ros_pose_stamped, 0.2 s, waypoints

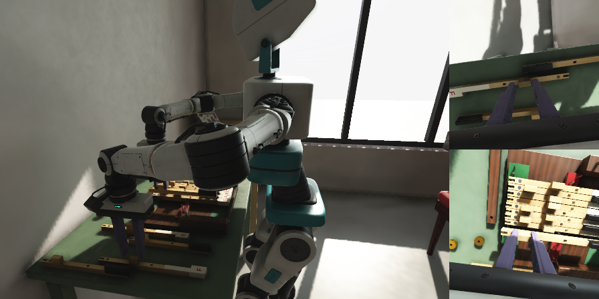R 439 130 98, 0 0 -100, -100 -2 0, 25. L 390 418 57, 0 0 -100, 100 3 0, 36. Base. Camera 48 871 525, 19 -92 -34, -98 -20 -1
right_pose: {position: {x: 0.4388, y: 0.1305, z: 0.0975}, orientation: {x: 0.715, y: -0.699, z: 0.001, w: 0.001}}
right_gripper: {position: 0.0249}
left_pose: {position: {x: 0.3896, y: 0.4178, z: 0.0573}, orientation: {x: 0.696, y: 0.719, z: -0.001, w: 0.001}}
left_gripper: {position: 0.0359}
base: {forward: 0.0000, left: 0.0000, turn_left: 0.000}

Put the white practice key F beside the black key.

right_pose: {position: {x: 0.4385, y: 0.1295, z: 0.0835}, orientation: {x: 0.715, y: -0.699, z: 0.001, w: 0.002}}
right_gripper: {position: 0.0149}
left_pose: {position: {x: 0.3901, y: 0.4165, z: 0.0453}, orientation: {x: 0.696, y: 0.718, z: -0.001, w: 0.000}}
base: {forward: -0.0001, left: 0.0000, turn_left: 0.000}
